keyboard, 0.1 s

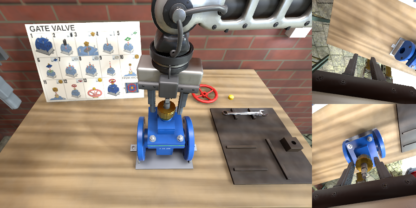R 24 268 226, 0 100 0, 99 0 -10, 52. L -284 203 182, 0 100 0, 99 0 17, 33. Base. Head 0 49. Camera 476, 0 75 66, 100 0 0

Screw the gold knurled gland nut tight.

R> q12
